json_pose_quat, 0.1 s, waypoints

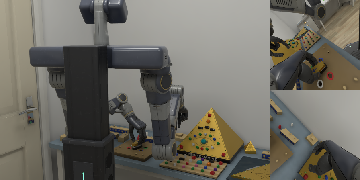R 442 -227 931, 0 0 -100, 100 0 0, 40, tips 15 19 125, 23 74 125, 7 74 125, -10 40 66, -21 39 60. L 378 -33 853, 0 -3 -100, 35 94 -3, 23, tips 15 -27 124, 24 -64 125, 6 -65 125, -10 -43 56, -22 -41 51. Base. Camera -1164 -520 1423, 94 30 -18, 30 -95 -2
{"right": {"position": [0.442, -0.227, 0.931], "rotation": [0.001, -0.707, -0.707, -0.001], "gripper": 0.040, "thumb": [0.015, 0.019, 0.125], "index": [0.023, 0.074, 0.125], "middle": [0.007, 0.074, 0.125], "ring": [-0.010, 0.040, 0.066], "little": [-0.021, 0.039, 0.060]}, "left": {"position": [0.378, -0.033, 0.853], "rotation": [0.001, 0.177, 0.984, -0.016], "gripper": 0.023, "thumb": [0.015, -0.027, 0.124], "index": [0.024, -0.064, 0.125], "middle": [0.006, -0.065, 0.125], "ring": [-0.010, -0.043, 0.056], "little": [-0.022, -0.041, 0.051]}, "base": [0.000, 0.000, 0.000]}

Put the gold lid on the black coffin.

{"right": {"position": [0.442, -0.227, 0.932], "rotation": [0.002, -0.704, -0.711, -0.002], "gripper": 0.041, "middle": [0.007, 0.074, 0.126], "little": [-0.022, 0.039, 0.059]}, "left": {"position": [0.378, -0.034, 0.850], "rotation": [0.001, 0.173, 0.985, -0.011], "gripper": 0.009, "thumb": [0.016, -0.043, 0.120], "index": [0.023, -0.057, 0.123], "middle": [0.005, -0.056, 0.122], "little": [-0.021, -0.040, 0.052]}}
